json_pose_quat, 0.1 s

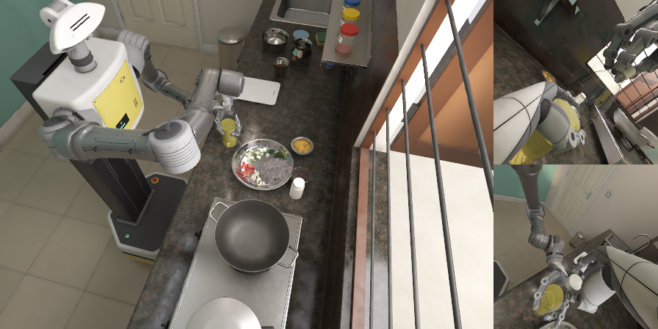R 458 176 242, 1 0 -100, -33 94 0, 16, tips 16 35 133, 30 71 136, 4 64 134, -11 46 60. L 460 146 120, 27 -96 -11, -96 -27 0, 38, tips 15 -27 132, 25 -96 138, 6 -67 135, -12 -82 131. Camera 731 -633 1094, -13 54 -83, 97 24 1
{"right": {"position": [0.458, 0.176, 0.242], "rotation": [0.005, -0.169, 0.986, -0.002], "gripper": 0.016, "thumb": [0.016, 0.035, 0.133], "index": [0.030, 0.071, 0.136], "middle": [0.004, 0.064, 0.134], "ring": [-0.011, 0.046, 0.060]}, "left": {"position": [0.460, 0.146, 0.120], "rotation": [0.403, 0.594, -0.448, 0.533], "gripper": 0.038, "thumb": [0.015, -0.027, 0.132], "index": [0.025, -0.096, 0.138], "middle": [0.006, -0.067, 0.135], "ring": [-0.012, -0.082, 0.131]}}

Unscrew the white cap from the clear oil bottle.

{"right": {"position": [0.456, 0.176, 0.245], "rotation": [-0.002, -0.329, 0.944, -0.001], "gripper": 0.000, "thumb": [0.021, 0.081, 0.106], "index": [0.020, 0.036, 0.119], "middle": [0.005, 0.043, 0.122]}, "left": {"position": [0.461, 0.146, 0.117], "rotation": [0.409, 0.593, -0.449, 0.528], "gripper": 0.024, "thumb": [0.014, -0.052, 0.125], "index": [0.024, -0.089, 0.139], "middle": [0.006, -0.060, 0.133], "ring": [-0.012, -0.080, 0.131]}}
